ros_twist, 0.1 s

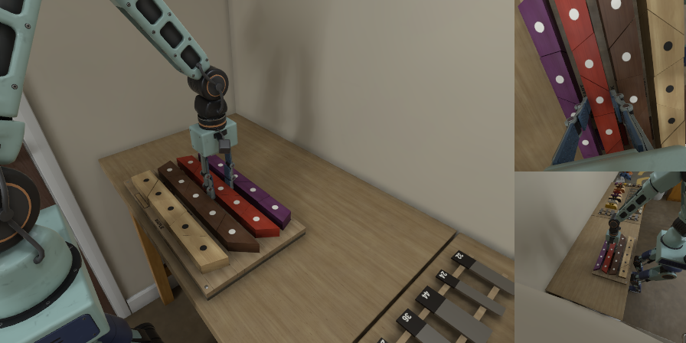R 440 125 56, 0 2 -100, -100 0 0, 44. Base. Camera 137 -432 537, 50 65 -57, 78 -62 -3

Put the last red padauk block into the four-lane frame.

twist: {linear: {x: 0.000, y: 0.000, z: 0.000}, angular: {x: 0.02, y: -0.01, z: -0.01}}
gripper: {position: 0.054}
cmd_vel: {linear: {x: 0.000, y: 0.000}, angular: {z: 0.00}}
